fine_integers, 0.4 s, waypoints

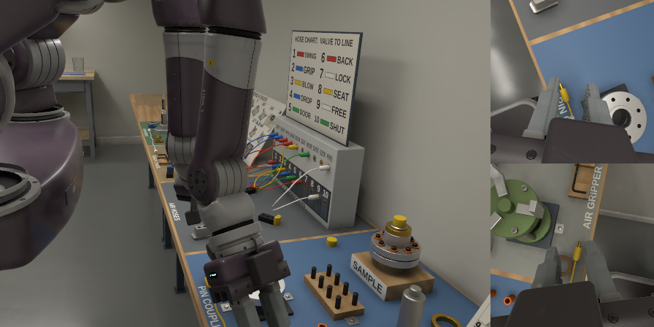R 373 -256 181, 20 -53 -82, -93 -36 1, 30. L 388 135 181, 30 49 -82, 85 -52 0, 30. Base. Camera 202 -621 550, 31 90 -31, 95 -31 4
37296,-25586,18051,22367,-15338,6882,2962,38763,13525,18131,-23925,-13421,-7501,2962,0,0,0

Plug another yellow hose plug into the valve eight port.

37011,-25294,12029,19712,-17934,6128,2962,38688,13202,12079,-21785,-15889,-6897,2962,0,-19,0
